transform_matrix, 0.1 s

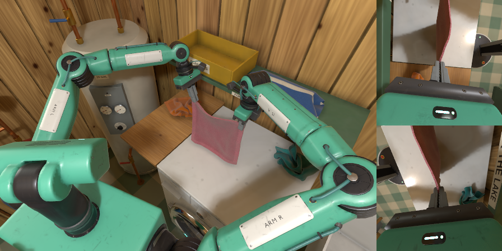R 588 -252 268, 2 6 -100, 96 -29 0, 3. L 651 -27 281, -11 -36 -93, -93 36 -3, 2. Base. Camera 11 -306 899, 59 29 -75, 41 -91 -3
right matrix: 0.285 0.958 0.018 0.588 0.957 -0.285 0.057 -0.252 0.059 0.001 -0.998 0.268; gripper: 0.003
left matrix: -0.346 -0.931 -0.112 0.651 -0.860 0.363 -0.359 -0.027 0.375 -0.028 -0.927 0.281; gripper: 0.002
base: 0.000 0.000 0.000

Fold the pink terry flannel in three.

right matrix: 0.285 0.958 0.020 0.586 0.957 -0.286 0.056 -0.253 0.060 0.003 -0.998 0.251; gripper: 0.000
left matrix: -0.345 -0.932 -0.109 0.652 -0.861 0.361 -0.359 -0.027 0.374 -0.030 -0.927 0.268; gripper: 0.001
